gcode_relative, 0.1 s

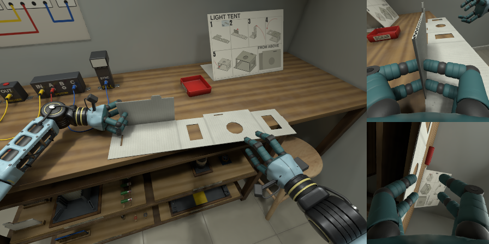R 472 -115 54, 83 54 -13, -6 31 95, 36, tips 19 -26 131, 19 26 131, -19 26 131, -19 -26 131. L 509 288 40, 39 -89 -22, -92 -38 -10, 0, tips 19 0 105, 19 -14 106, -19 -11 106, -19 2 106. Base. Head 13 43. Camera 132 18 428, 71 16 -69, 22 -98 0

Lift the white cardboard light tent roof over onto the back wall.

T1 G91 G1 X5.1 Y-3.4 Z-10.3 A3.5 B0.2 C-2.1 S35.8
